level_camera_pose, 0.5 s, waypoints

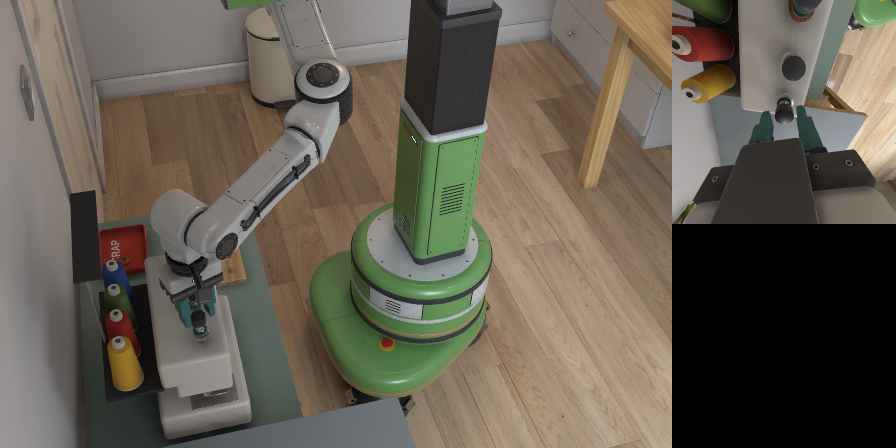R -239 1104 945, 0 100 0, 82 0 57, 35. Base. Camera 2128, 0 69 73, 100 0 0
R440776486500600500582500557035 B500500500

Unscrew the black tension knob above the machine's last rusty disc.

R436767503500600500583500556035
